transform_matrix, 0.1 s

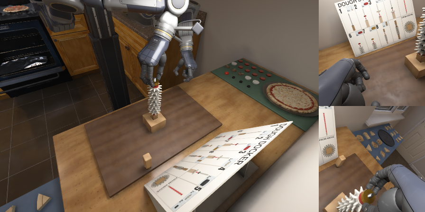R 520 -7 279, 0 0 -100, 29 -96 0, 25, tips 15 27 124, 24 68 125, 5 65 125, -10 43 56, -22 41 51. L 440 193 158, 0 -41 -91, -100 0 0, 30, tips 16 -16 107, 16 -78 108, 6 -44 74, -10 -40 66, -22 -39 59. Base. Camera 878 -225 584, -57 39 -72, 55 84 2
right matrix: 0.957 0.292 -0.002 0.520 0.292 -0.957 0.002 -0.007 -0.002 -0.002 -1.000 0.279; gripper: 0.025; thumb: 0.015 0.027 0.124; index: 0.024 0.068 0.125; middle: 0.005 0.065 0.125; ring: -0.010 0.043 0.056; little: -0.022 0.041 0.051
left matrix: -0.001 -1.000 -0.003 0.440 -0.913 0.002 -0.409 0.193 0.409 0.003 -0.913 0.158; gripper: 0.030; thumb: 0.016 -0.016 0.107; index: 0.016 -0.078 0.108; middle: 0.006 -0.044 0.074; ring: -0.010 -0.040 0.066; little: -0.022 -0.039 0.059
base: 0.000 0.000 0.000

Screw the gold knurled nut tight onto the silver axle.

right matrix: 0.750 0.662 -0.004 0.520 0.662 -0.750 -0.001 -0.007 -0.003 -0.002 -1.000 0.279; gripper: 0.031; thumb: 0.015 0.025 0.124; index: 0.024 0.072 0.125; middle: 0.005 0.069 0.125; ring: -0.010 0.042 0.056
left matrix: -0.001 -1.000 -0.003 0.440 -0.913 0.002 -0.408 0.193 0.408 0.003 -0.913 0.158; middle: 0.006 -0.044 0.073; ring: -0.010 -0.041 0.065; little: -0.021 -0.039 0.059
